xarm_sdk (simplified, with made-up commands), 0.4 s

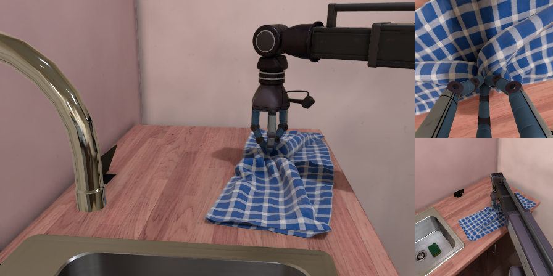R 178 -624 62, 0 0 -100, 97 -24 0, 3, tips 0 -9 148, 9 5 147, -7 5 148. Camera 896 -37 369, -63 -71 -30, -75 66 -1
arm.set_servo_cartesian([178.3, -623.9, 61.6, -179.8, -0.2, 76.0])
arm.set_gripper_position(15)
arm.move_thumb(0.0, -8.6, 148.1)
arm.move_index(8.8, 5.4, 147.4)
arm.move_middle(-7.4, 4.8, 148.4)

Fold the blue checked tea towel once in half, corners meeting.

arm.set_servo_cartesian([189.0, -639.5, 61.5, -180.1, 0.0, 76.4])
arm.set_gripper_position(0)
arm.move_thumb(0.0, 3.6, 142.0)
arm.move_index(-2.6, -2.2, 139.9)
arm.move_middle(6.9, -3.8, 140.0)
